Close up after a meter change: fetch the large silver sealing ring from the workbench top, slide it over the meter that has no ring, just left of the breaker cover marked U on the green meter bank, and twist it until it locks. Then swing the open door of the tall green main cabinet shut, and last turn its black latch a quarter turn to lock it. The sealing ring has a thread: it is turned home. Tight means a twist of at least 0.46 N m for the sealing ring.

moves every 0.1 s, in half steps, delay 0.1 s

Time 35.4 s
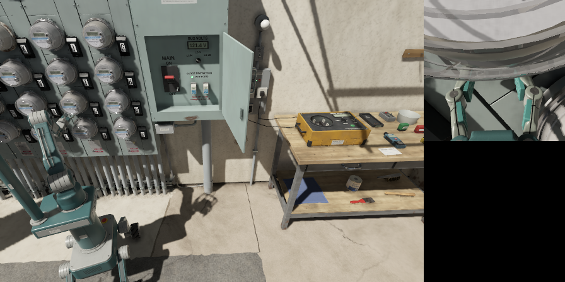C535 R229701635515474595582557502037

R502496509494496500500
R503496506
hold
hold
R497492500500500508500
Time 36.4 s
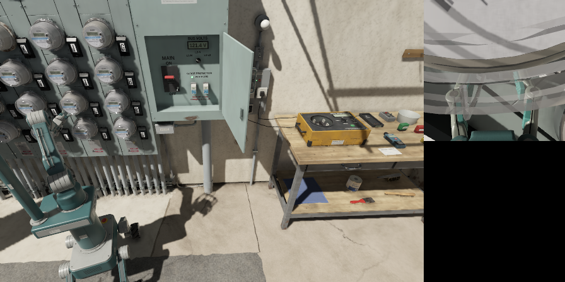C535 R224697636519482596566575501037

R483466499499498538500
R483464499499500538500
R486462499499500538500
R489462499499500538500
R492462500499500538500
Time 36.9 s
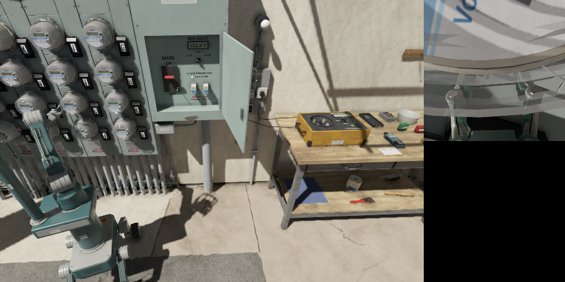C535 R219689636524491597534594500037

R494462500499500538500
R497462500499500538500
R497460500499500538500
R500460500499500538500
R503460500499498535500
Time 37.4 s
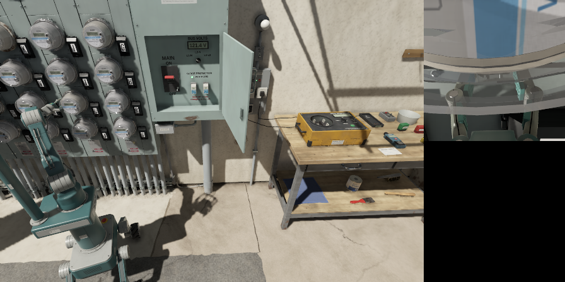C535 R218679636526502597497600498037

R506462500499498535500
R508460500499500538500
R510460499499500538500
R511462501501500537500
R513464499500498533500
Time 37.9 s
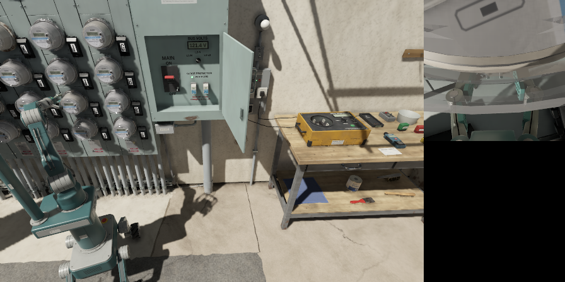C535 R220671636523513596462592497037

R513468499501498528500
R511472501502500523500
R510476499500500518500
R507480499501500513500
R506484500502500509500
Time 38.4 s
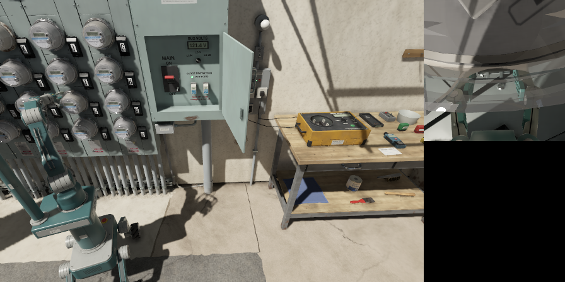C535 R222666637520518596444582496037

R506484500503500506500
R507484499501498504500
hold
hold
R504496499500500500500
hold
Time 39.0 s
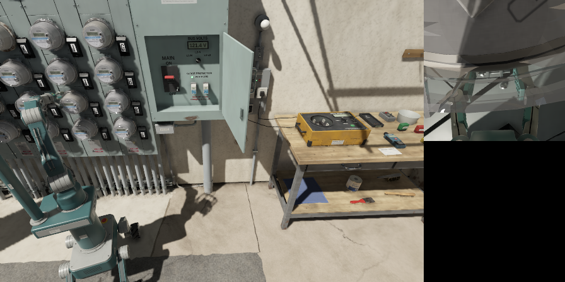C535 R222666637519519596441581496037

hold
R504496499
hold
hold
hold
hold
R504496499500500500515
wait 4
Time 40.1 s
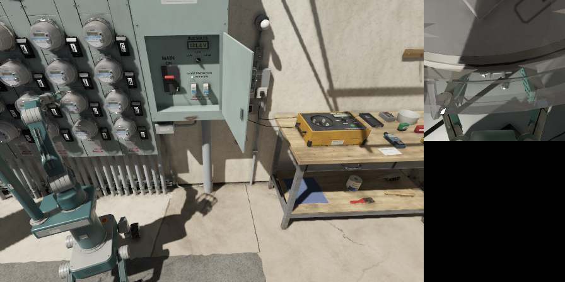C535 R223666637519519596441581496052

R502494482501500501500
R502486458
R501482426
R500488398
R500490380
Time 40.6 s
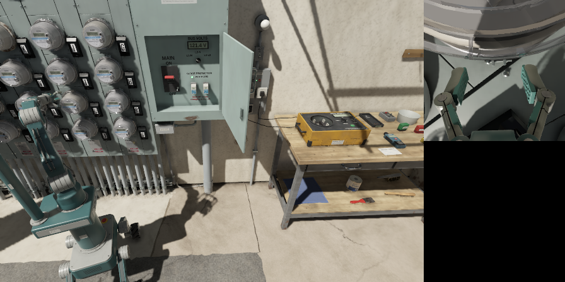C535 R222664625519518597441581496053

R500488371500502500500
R528480384506506495500
R568466408513512488500
R604456442519516483500
R622450472522520480500
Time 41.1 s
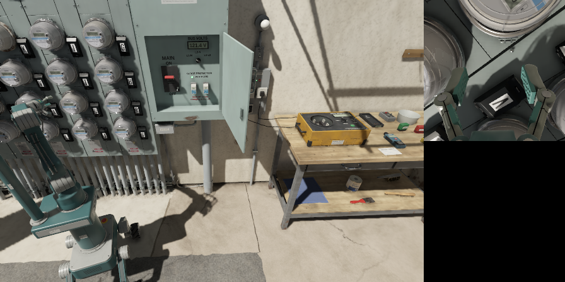C535 R230658597525510596446584505052

R631448490524520476500
R633448496524520473494
R632448495524522470500
R629446495524522470491
R630446489523522466500
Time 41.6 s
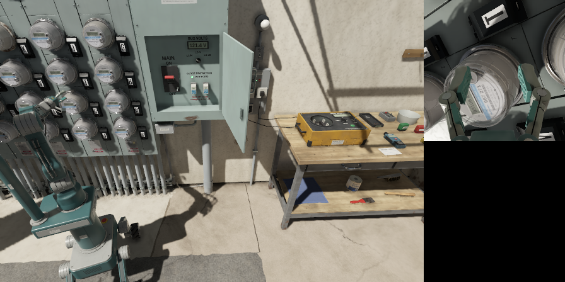C535 R264645594540481590471590532045

R630446483521522463494
R629448479518524460500
R628450475515524457494
R627454468513524454500
R625458460509526449494
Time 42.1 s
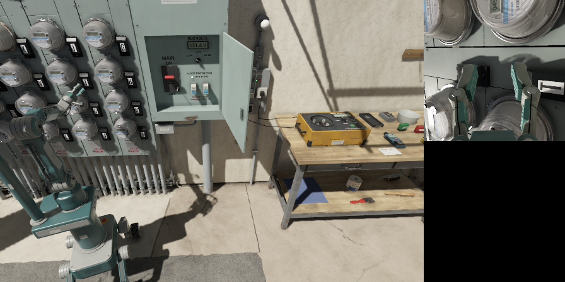C535 R298632589544451575512586549030

R622464456502528445500
R619472450495528443495
R615482448489528443500
R611492447483528445494
R608502444476530449500
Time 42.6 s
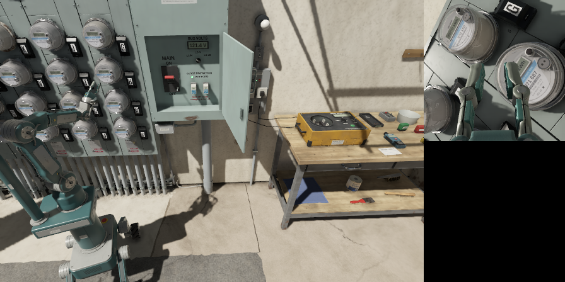C535 R330625576531434568564567536018

R605512441470530452496
R606524438464530457500
R606532432460530461500
R603538427457528466500
R601544424456528472496
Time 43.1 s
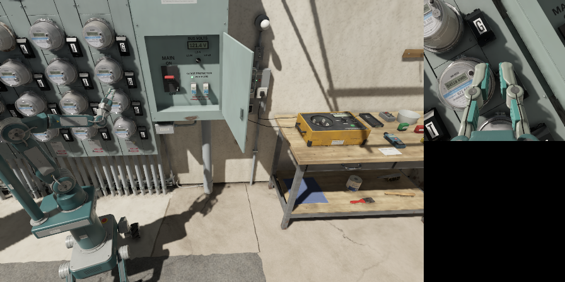C535 R358631559525447581592539498010

R595546418456528478500
R589548413457528482495
R582548406458526486500
R576548402458526492500
R568546402461524495500
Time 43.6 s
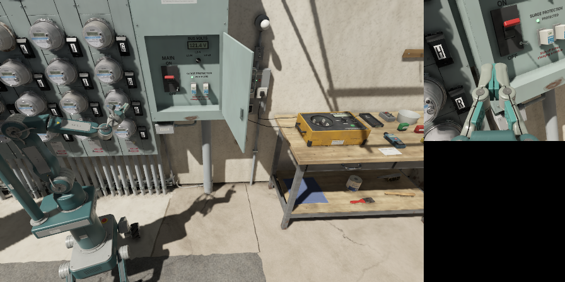C535 R382645535538476589592514464000

R558540408466522498500
R544532423473518500500
R530524441479512500500
R518514463487508501500
R508504485494504500500
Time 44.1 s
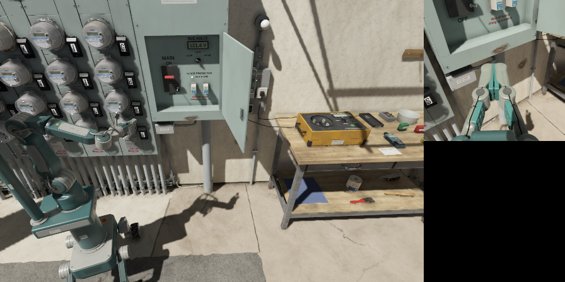C535 R395655514552499586586501448000

hold
hold
hold
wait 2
R496498501
hold
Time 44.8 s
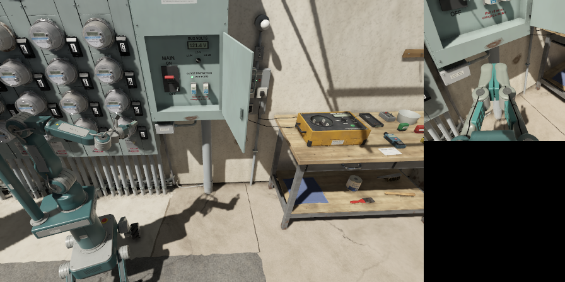C535 R395655513553500585585501447000

R497498503
hold
hold
hold
B499498500
B496493499
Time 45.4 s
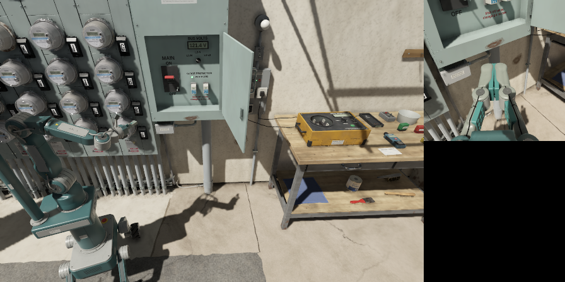C535 R394655514553500585585501447000

B493486497
B489480496
B486474495
B483468494
B481463493
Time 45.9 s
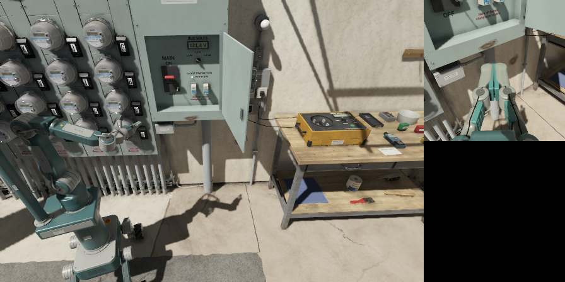C535 R405655510554500584584501446000

B478459493
R503498500 B475455492
B472450491
B471446490
B469443489
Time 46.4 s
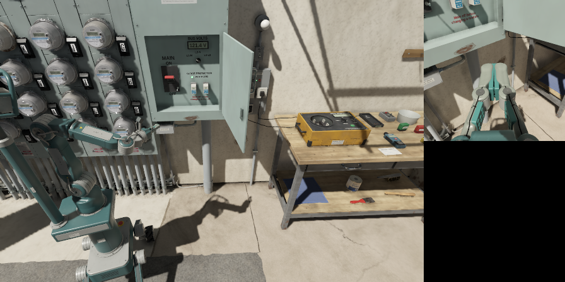C535 R434655502556500583583501444000

B468441488
B466439488
B465437488
B465436488
B465436488
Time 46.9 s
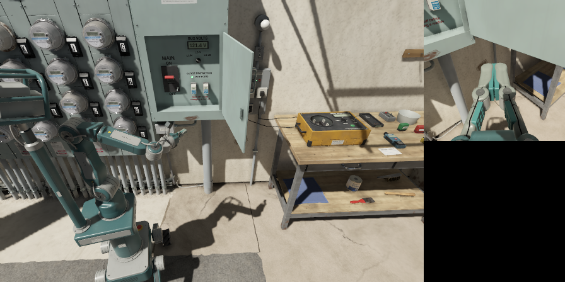C535 R472655488560500580580501440000

B465436488
B465437488
B466438489
B468440489
B469442489
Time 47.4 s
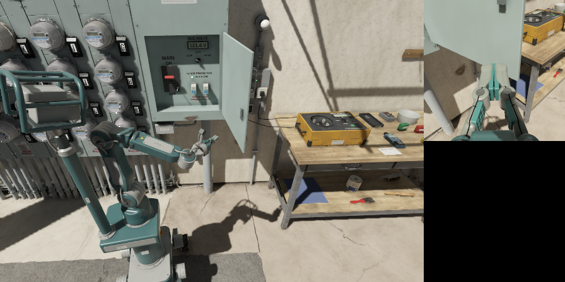C535 R511655473563500577577501437000

B470446490
B472449490
B475453491
B477458492
B479463493
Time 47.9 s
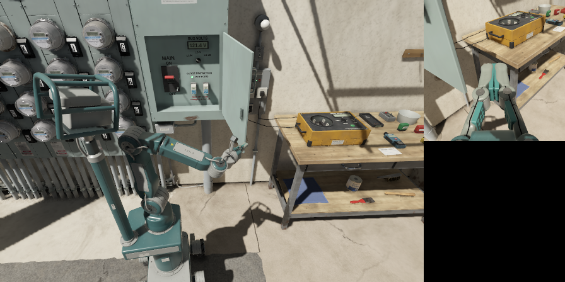C535 R543655459566500575575501434000

B482468494
B486473495
B489478496
B492484497
B495491498
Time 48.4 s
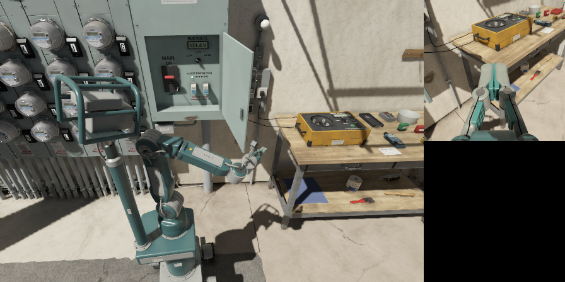C535 R559655451568500574574501432000

hold
hold
hold
hold
hold
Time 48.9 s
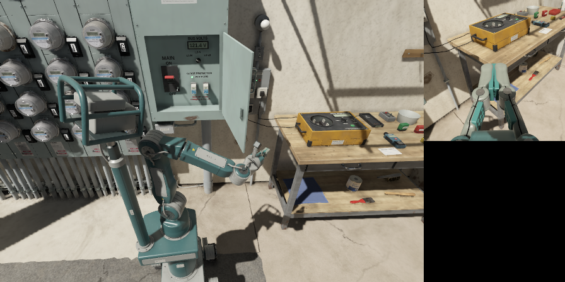C535 R560655450568500573573501432000

hold
hold
hold
R501498504500498500500
R510498520500492500500
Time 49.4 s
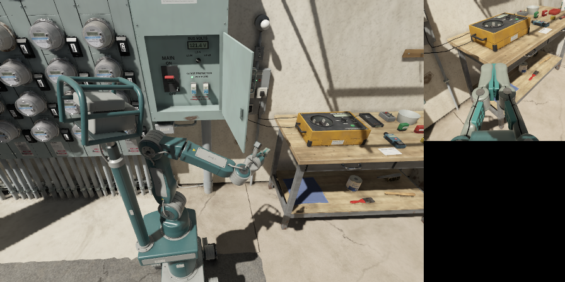C535 R561655450568500574574501432000

R520498541501484499500
R530496567503472500500
R535496590503462500500
R532498608504454499500
R524498618504448499500
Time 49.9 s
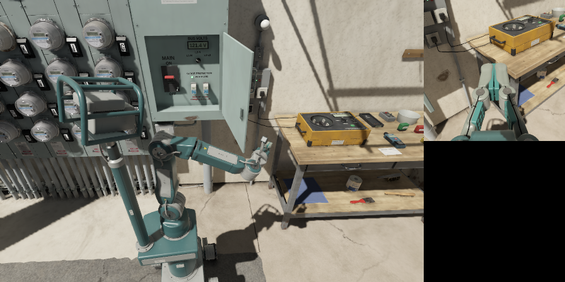C535 R567655467548498587587501452000

R510498620504442499500
R496498619506440497500
R481498608506438497500
R468498596504436499500
R454498578504438499500
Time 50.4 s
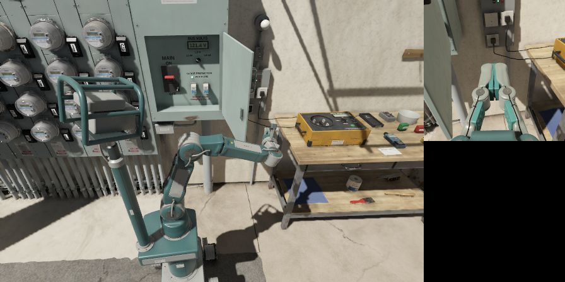C535 R567655497496494600600501504000

R444498563504442499500
R435496542504462499500
R431496524503482500500
R430494506
R432496493
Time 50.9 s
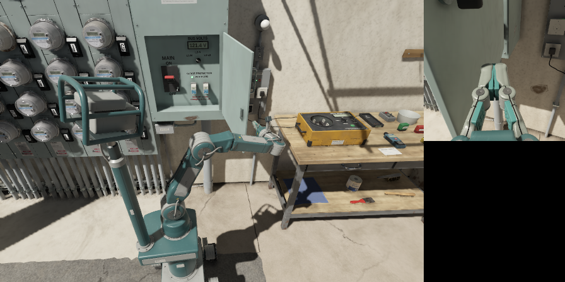C535 R552655511462491592592500538000

R422498484499496499500
R403498482499488499500
R386498484500482500500
R377496489500478500500
R376498496500474500500
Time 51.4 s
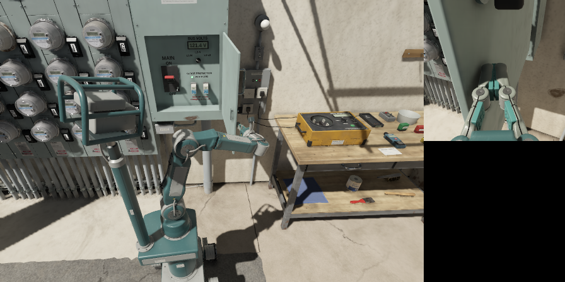C535 R527655507454491588589500546000

R374498503500472500500
R375498510500472500500
R376496517499474499500
R380498524499480499500
R381498531500484500500
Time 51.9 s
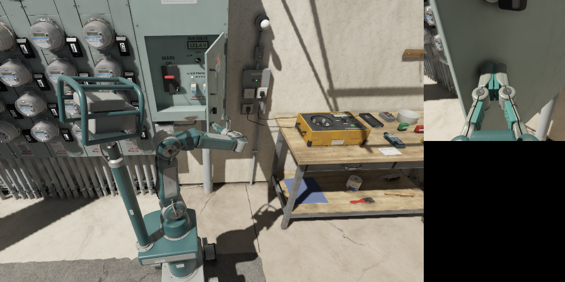C535 R494655510435492575576500566000

R383498537
R386496543
R391496549
R393496555500504500500
R397498562500508500500
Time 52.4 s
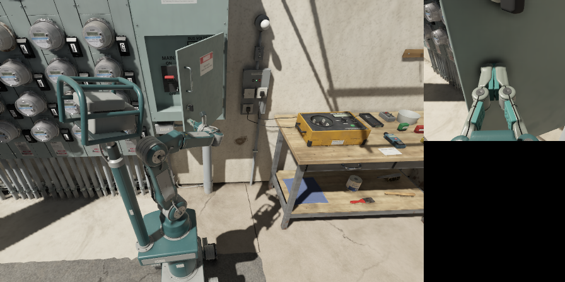C535 R463655522431491572572500569000

R400498568500510500500
R405498574500512500500
R409496578500514500500
R413496586500514500500
R417496590500514500500
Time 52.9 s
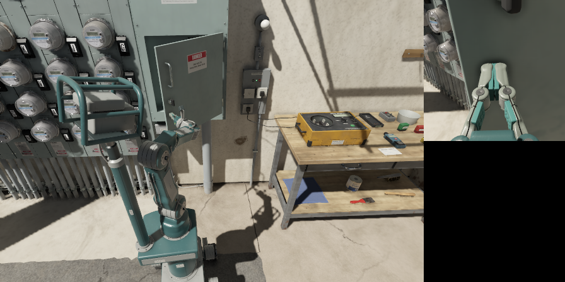C535 R436655541438491578578500562000

R424498595500516500500
R428498599497518500500
R432498604496520498500
R437496607496522498500
R446496610496526498500
